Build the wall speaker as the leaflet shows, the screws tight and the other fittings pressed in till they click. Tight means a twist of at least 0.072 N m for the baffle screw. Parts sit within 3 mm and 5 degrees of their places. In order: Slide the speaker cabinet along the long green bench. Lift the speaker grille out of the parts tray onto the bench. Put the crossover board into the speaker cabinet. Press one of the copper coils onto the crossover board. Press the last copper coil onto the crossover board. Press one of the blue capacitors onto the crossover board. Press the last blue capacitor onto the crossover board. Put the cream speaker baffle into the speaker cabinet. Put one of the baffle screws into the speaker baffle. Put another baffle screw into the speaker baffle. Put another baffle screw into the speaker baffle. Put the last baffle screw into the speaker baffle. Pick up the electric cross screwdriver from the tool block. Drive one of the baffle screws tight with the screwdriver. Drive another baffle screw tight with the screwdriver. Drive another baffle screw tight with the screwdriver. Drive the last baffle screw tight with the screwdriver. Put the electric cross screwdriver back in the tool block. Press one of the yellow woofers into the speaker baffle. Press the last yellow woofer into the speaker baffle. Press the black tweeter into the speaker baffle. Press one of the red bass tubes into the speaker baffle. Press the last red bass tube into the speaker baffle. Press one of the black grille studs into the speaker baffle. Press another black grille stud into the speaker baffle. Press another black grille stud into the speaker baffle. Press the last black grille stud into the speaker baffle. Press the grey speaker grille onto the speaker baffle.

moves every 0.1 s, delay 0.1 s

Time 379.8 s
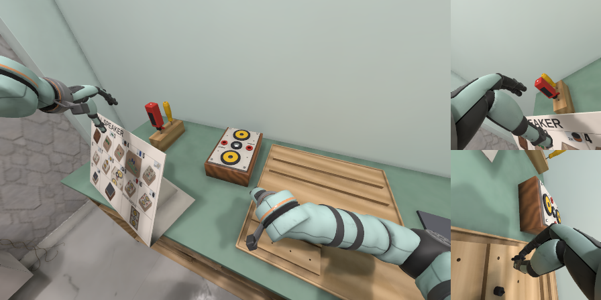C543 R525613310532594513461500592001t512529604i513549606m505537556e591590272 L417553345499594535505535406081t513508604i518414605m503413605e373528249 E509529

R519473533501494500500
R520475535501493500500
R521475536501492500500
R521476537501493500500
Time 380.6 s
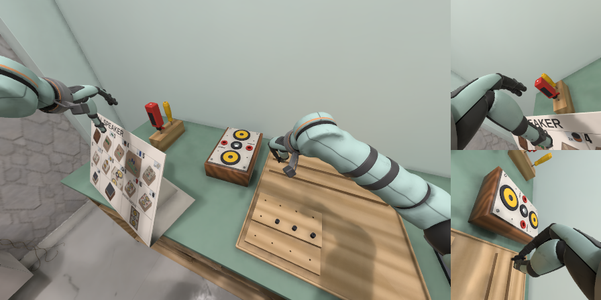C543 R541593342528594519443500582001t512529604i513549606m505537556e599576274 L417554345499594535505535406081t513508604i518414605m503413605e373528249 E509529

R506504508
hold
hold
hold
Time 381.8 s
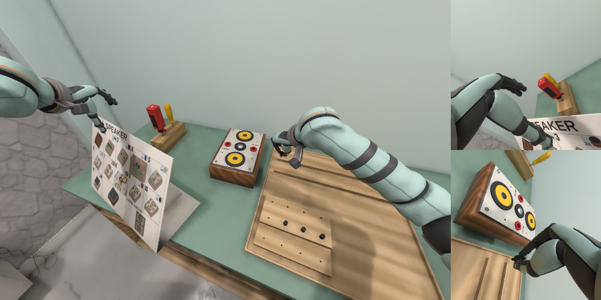C542 R543594347527594521440499580001t512529604i513549606m505537556e597576274 L417553345498594535505535406081t513508604i518414605m503413605e372528249 E509529

B509557479
B510561478
B510564477
Rt501506499i501492498 B511566476
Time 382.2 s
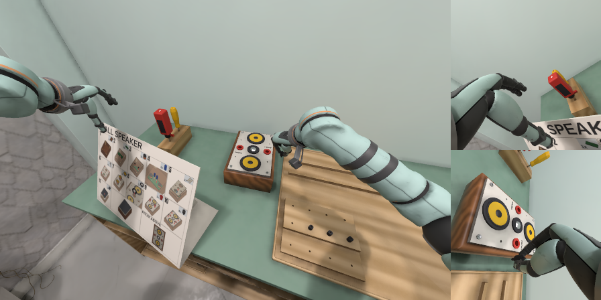C542 R544594347527594521440499580001t512529604i513549606m505537556e598576274 L417553345498594535505535406081t513508604i518414605m503413605e373528249 E509529

B511566476
B510564477
B509561478
B509557479
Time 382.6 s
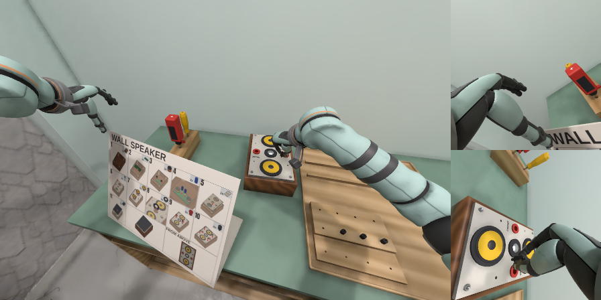C543 R544594347528594521440500580002t512528605i513548606m505537556e599576274 L417554345499594535505535406081t513508604i518414605m503413605e374528249 E509529

B508552481
B507545483
B506538486
B505529489
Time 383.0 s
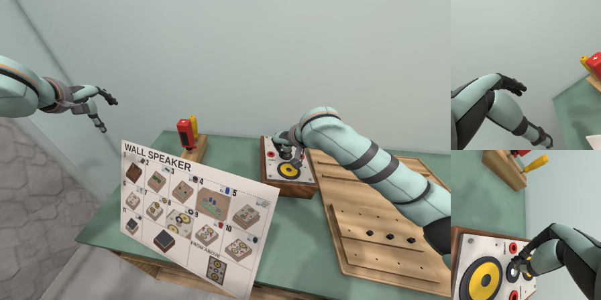C543 R544594347528594521440500580002t512528605i513548606m505537556e600576274 L418554345499594535505535406081t513508604i518414605m503413605e374528249 E509529

B503520493
B501510496
hold
hold
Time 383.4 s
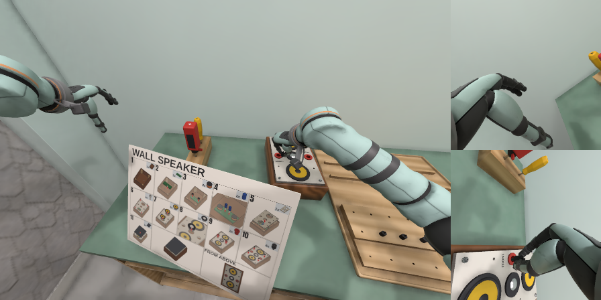C543 R545594346528594521440500580002t512528605i513548606m505537556e600576273 L418554344499594535505535406081t513508604i518414605m503413605e374528248 E509529

hold
hold
hold
hold
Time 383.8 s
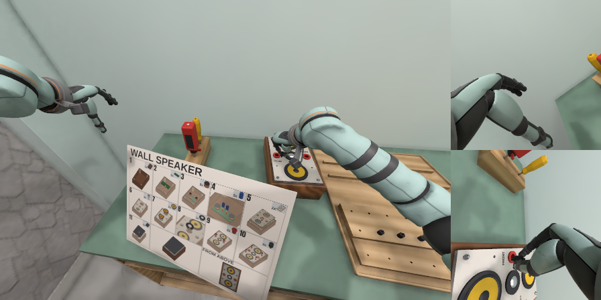C542 R544594347527594521440499580002t512528605i513548606m505537556e598576274 L417553345498594535505535406081t513508604i518414605m503413605e373528249 E509529

hold
hold
R501506499
R500513500
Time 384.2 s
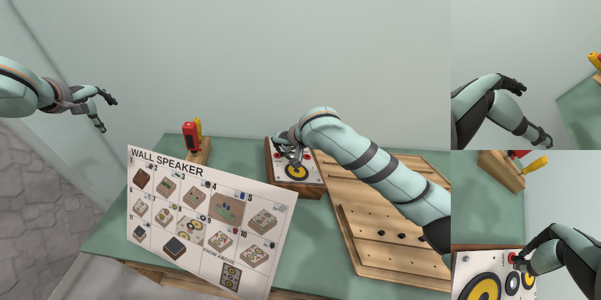C543 R544594347528594521440500580002t512528605i513548606m505537556e599576274 L417553345499594535505535406081t513508604i518414605m503413605e373528249 E509529

R499515501
R500514500
R500508499
hold
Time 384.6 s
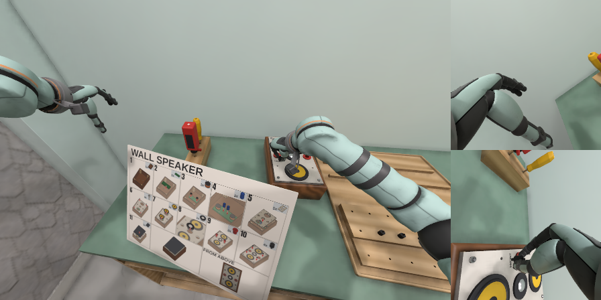C543 R544601347528594521440500580002t512528605i513548606m505537556e598580273 L417554345499594535505535406081t513508604i518414605m503413605e373528248 E509529

hold
hold
R501505500503500501500
R501510501505499502500
R501510500
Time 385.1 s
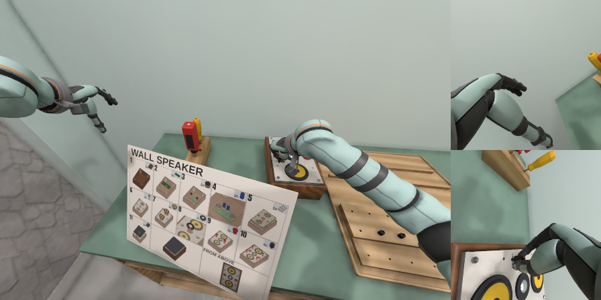C543 R544602348527594523440498580002t512528605i513548606m505537556e598582272 L417554345499594535505535406081t513508604i518414605m503413605e373528249 E509529

R501507499502500501500
hold
R500499499
hold
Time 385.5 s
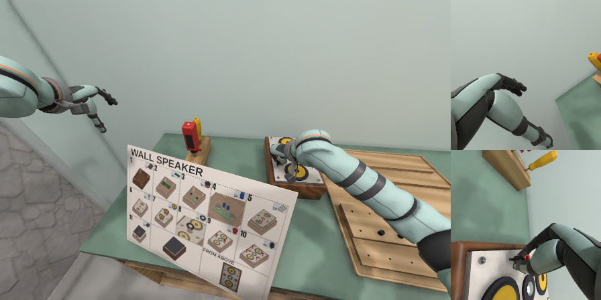C543 R543606348525593526440494580002t512528605i513548606m505537556e599585270 L417553345499594535505535406081t513508604i518414605m503413605e373528249 E509529

R501499499
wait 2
R501500499
R500502499499500499500t502507498
R500504498
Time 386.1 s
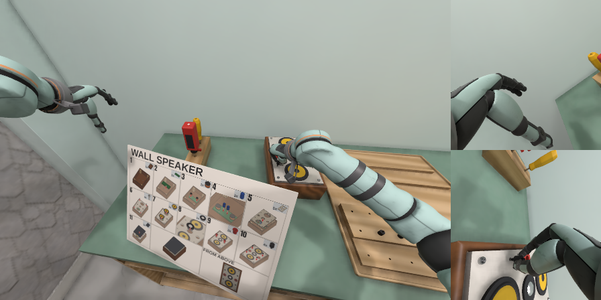C543 R544606348525593526440494580002t512528605i513548606m505537556e599585270 L417553345499594535505535406081t513508604i518414605m503413605e373528249 E509529

R501504499
hold
hold
hold
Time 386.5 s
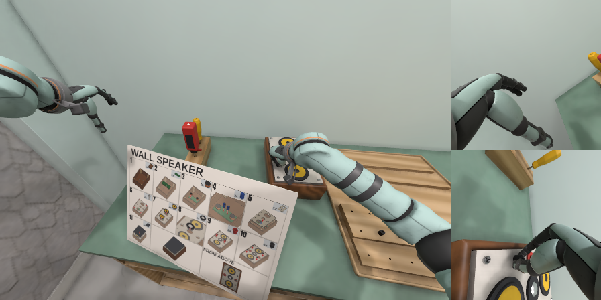C543 R544608348526593525440495580002t514529605i513548606m505537556e598585270 L417553345499594535505535406081t513508604i518414605m503413605e373528249 E509529

Rt500503499i500497499
Rt499500500i500499500
Rt500499500i500501500
Rt500498500i500501500
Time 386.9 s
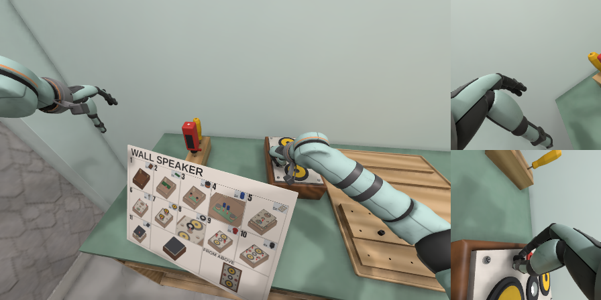C543 R544608348526593525440495580003t513528605i513549606m505537556e598585270 L417553345499594535505535406081t513508604i518414605m503413605e373528249 E509529

Rt500498500i500502500
Rt500497500i499503500
Rt500495499i499507499m500500502
Rt500497499i500505499m500500504
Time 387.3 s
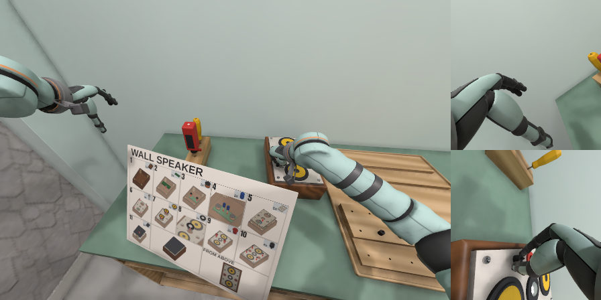C543 R544608348526593525440495580007t513525605i513552606m505537556e598585270 L417553345499594535505535406081t513508604i518414605m503413605e373528249 E509529

Rm500500504
Rm500499503
R501497499498500503500m500500503
R502496499493500508500m500500502
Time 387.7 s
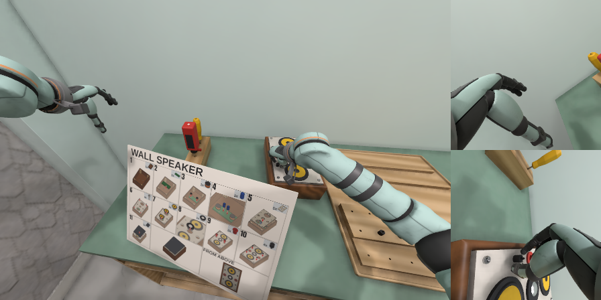C543 R544608348526593525440495580011t513523604i513556605m505536561e598585270 L417553345499594535505535406081t513508604i518414605m503413605e373528249 E509529

R503495500490500510500
R502494501489500511500
R502493501489500512500
R503494500489499512500
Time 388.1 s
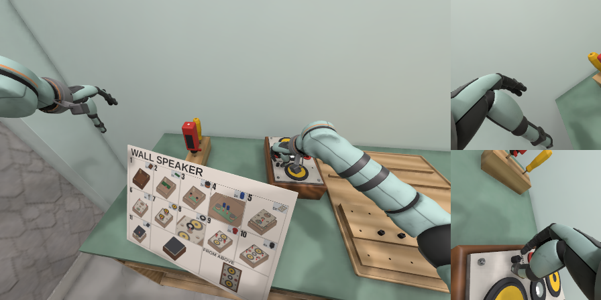C543 R544607348511599510441498580011t513523604i513556605m505537562e599583271 L417553345499594535505535406081t513508604i518414605m503413605e373528249 E509529

R503495500492499509500
R501496499496500504500
hold
hold
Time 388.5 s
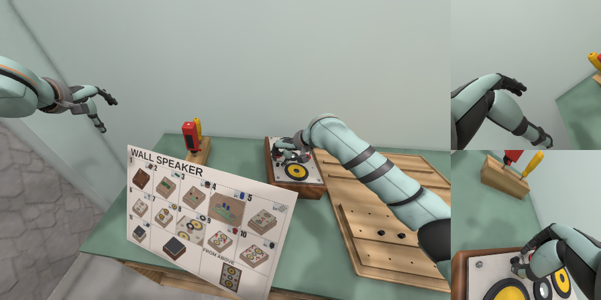C543 R544605348500600499440501580011t513523604i513556605m505537562e598581272 L417553345498594535505535406081t513508604i518414605m503413605e373528248 E509529

R501499499
Rt500504500i500495500
hold
Ri500495500
Rt499503500i500495500
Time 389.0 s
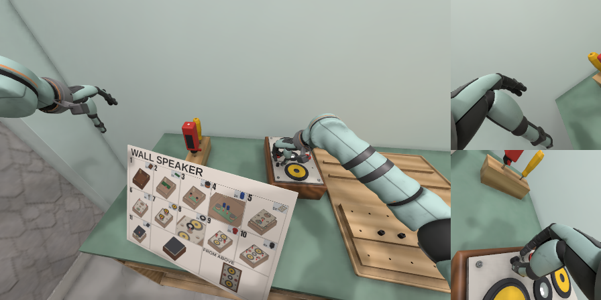C543 R544606348500600500440501580006t513526604i513552605m505537562e598581272 L417553345499594535505535406081t513508604i518414605m503413605e373528248 E509529

Rt499503500i500495500
Rt500503500i501495500
Rt500503501i501494500
Rt500503500i501495499
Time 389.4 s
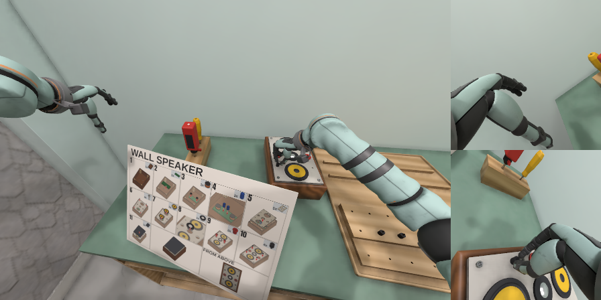C543 R544606348500600500440501580000t513529604i514547606m505537562e598581272 L417553345499594535505535406081t513508604i518414605m503413605e373528249 E509529

Rt500504500
Rt500505500i500499500
Rt500505500
Rt500502499i500496499
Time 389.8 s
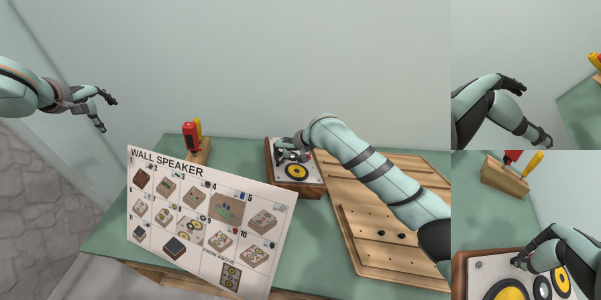C543 R544606348500600500440501580000t513533605i514545606m505537562e598581272 L417554345499594535505535406081t513508604i518414605m503413605e373528248 E509529

Rt501505497i502491496m500500499
Rt501504498m500500498
R500501499t500507498i501491497m500500497
R501504498t501507498i501493498
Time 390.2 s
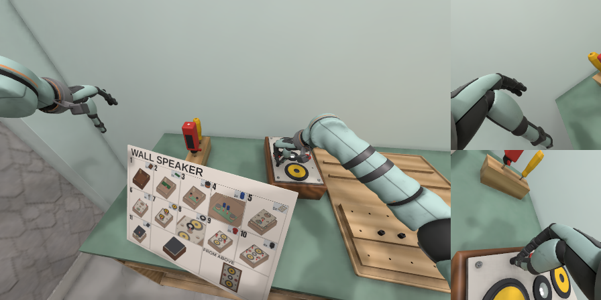C543 R544606349500600500440500580000t513534604i515542605m505537561e598581272 L417554345499594535505535406081t513508604i518414605m503413605e373528248 E509529

R501507498m500500498
R501510499
R501512499i501491497
R501514498t503510497i500491496m500500499
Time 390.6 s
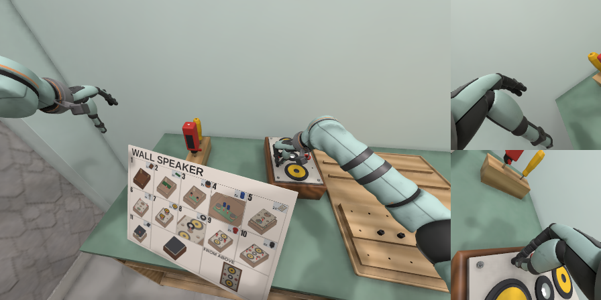C542 R544607349500600500440500580000t511533604i515543605m505537558e598582273 L417554345499594535505535406081t513508604i518414605m503413605e373528249 E509529

R502515498i501490496
Rt504511497i502488496m500500498
Rt504512496i502487495
Rt504513496i502486494m500500498
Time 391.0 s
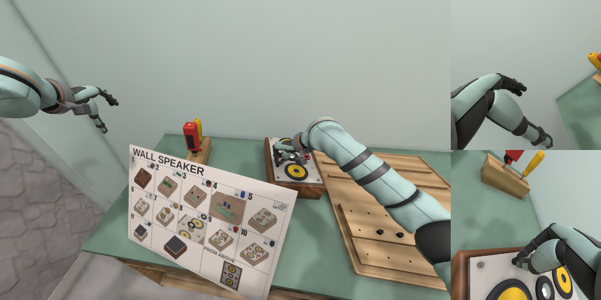C542 R544607350500600501440499580000t510534604i515543606m505537557e598583273 L418554346499594535505535406081t513508604i518414605m503413605e374528251 E509529

Rt505514495i503485494
R503512499t504510497i502489496
R503501499t501503499i500497499
R506490496t500499500i500501500m500500501
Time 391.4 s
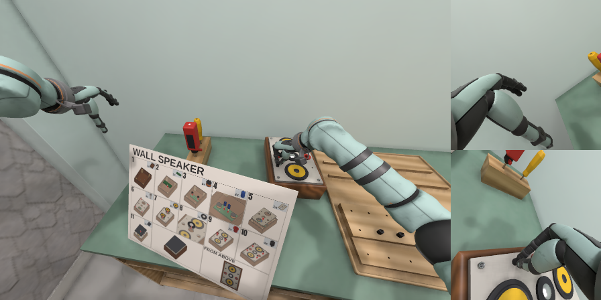C542 R544607350500600500440500580000t509534604i514543605m505537555e598583273 L418554346499594535505535406081t513508604i518414605m503413605e374528251 E509529

R517482485501502498500t500498500i500501500
R528479472503503496500t500497500i500501500
R535488464504504495500t502494500i499508501m500500502
R538499463503505495500t503489501i499514501m500500504
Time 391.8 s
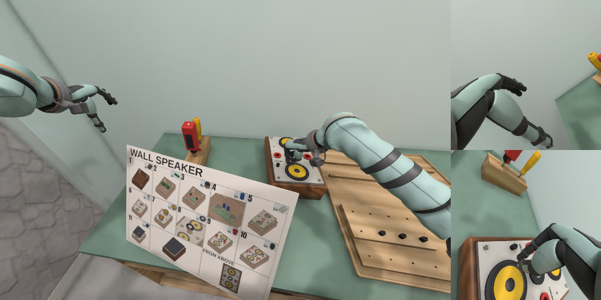C543 R552601341504600503443500582000t509531604i514542605m505537556e605579267 L417553344499594535505535406081t513508604i518414605m503413605e373528248 E509529

R539504464502505495500t503489501i499515500m500500504e530501462
R539507464502504494500t502494500i499510499m500500504
R539507464503504494500m500500502
R539506463503505494500t501500500
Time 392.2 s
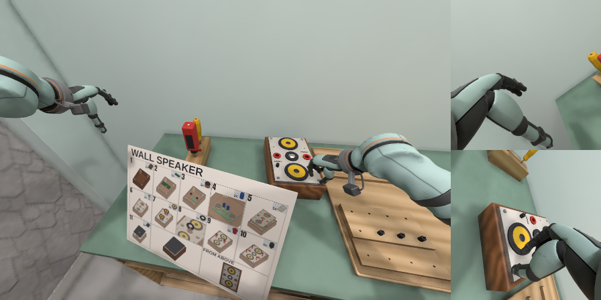C542 R570604326513599507449500586013t512521604i513556606m505537561e620579250 L417554345499594535505535406081t513508604i518414605m503413605e373528249 E509529

R540506462502505494500m500500501
R540506463502505495500e519486451
R539506464503505495500e515483449
R539507464503505494500e511479449
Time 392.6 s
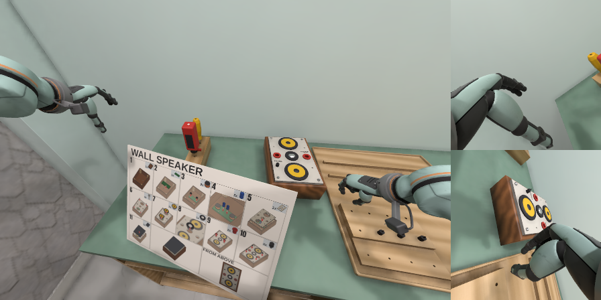C543 R587606310521597511456500590013t512521605i513558606m505537562e631573229 L417553345499594535505535406081t513508604i518414605m503413605e373528249 E509529

R537509464502505494500e506480451
R534512467502504494500e501488456
R526515476502503496500
R516516484501502497500
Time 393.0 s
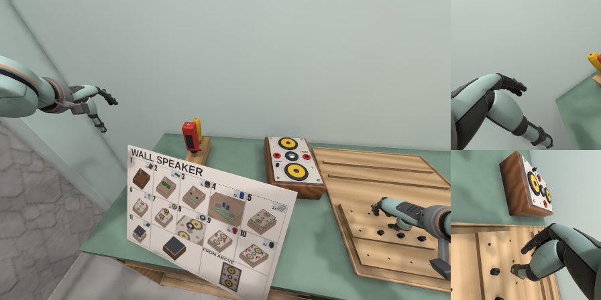C542 R603611297530594513462499592013t512521605i513558606m505537562e634565206 L417553345499594535505535406081t513508604i518414605m503413605e373528249 E509529

R508510492
hold
hold
hold
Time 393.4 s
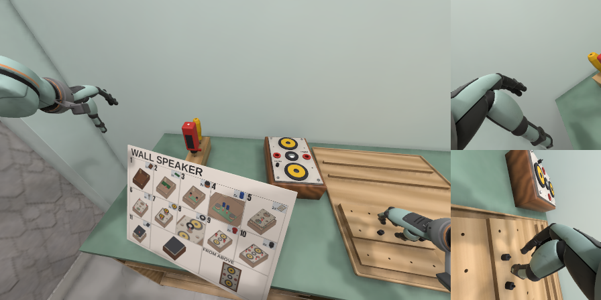C542 R606615294532594513463499593013t512521605i513558606m505537562e633568200 L417554345498594535505535406081t513508604i518414605m503413605e373528249 E509529

hold
hold
R499499500
R498499500
R499499500
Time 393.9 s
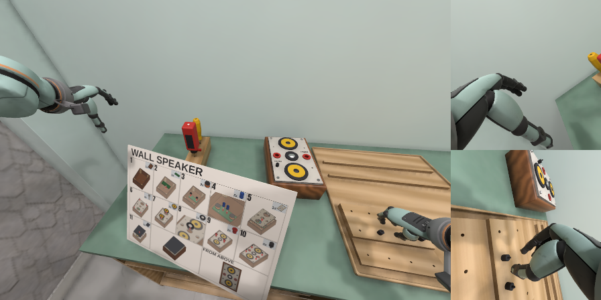C542 R606615294532594513463499593013t512521605i513558606m505537562e633568201 L417553345498594535505535406081t513508604i518414605m503413605e373528249 E509529

hold
hold
R500500499
R499508500
R499515500500501500500
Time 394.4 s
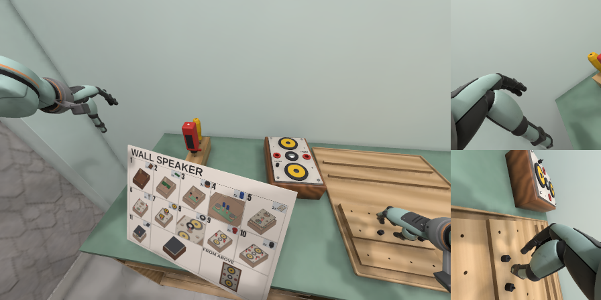C542 R606615294532594513463499593013t512521605i513558606m505537562e633568201 L417553345498594535505535406081t513508604i518414605m503413605e373528249 E509529

R500516500
R500514499
R500507499
R500501499
